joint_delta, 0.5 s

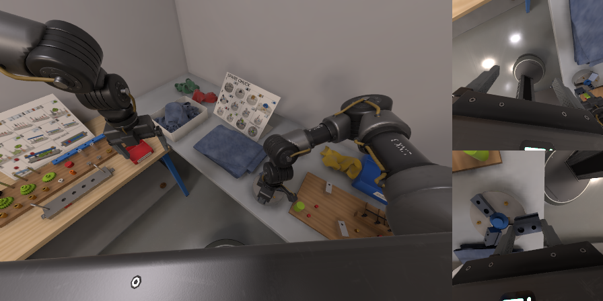R joints 80 25 -115 126 -71 -24 134, 351 -183 125, 0 0 -100, -82 58 0, 52. L joints 129 32 -127 128 -60 17 -167, 431 239 369, 0 0 -100, 22 -97 0, 110. Torso joints 924. Base. Camera 125 -3 761, 60 -3 -80, -6 -100 0

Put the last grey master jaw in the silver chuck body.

R446448491454510458544490 L500501500500500500500500 B500500500
